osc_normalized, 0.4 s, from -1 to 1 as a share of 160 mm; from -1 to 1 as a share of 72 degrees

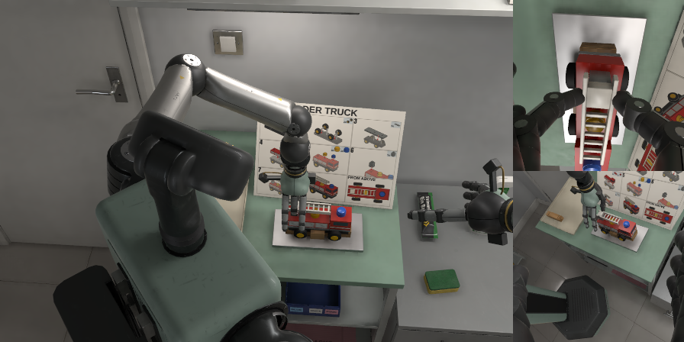R 550 -108 511, -9 78 -61, 97 -8 -24, 126, tips 0 -75 145, 23 74 147, 0 74 147, -23 74 147. L 489 287 125, 1 -2 -100, 65 76 -1, 23, tips 0 22 144, 23 -78 145, 0 -19 146, -23 -78 145. Base. Camera -109 -486 1443, 34 54 -77, 83 -56 -3

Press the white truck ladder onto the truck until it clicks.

[0.000, 0.000, 0.000, 0.000, 0.000, 0.000, -1.00, 0.000, 0.000, 0.000, 0.000, 0.000, 0.000, 0.000, 0.000, 0.000, 0.000, 0.000, 0.000, -0.002, -0.004, 0.019, 0.000, 0.000, 0.000, 0.87, 0.000, 0.000, 0.000, 0.000, 0.000, 0.000, 0.000, 0.000, 0.000, 0.000, 0.000, 0.000, 0.000, 0.000, 0.000]
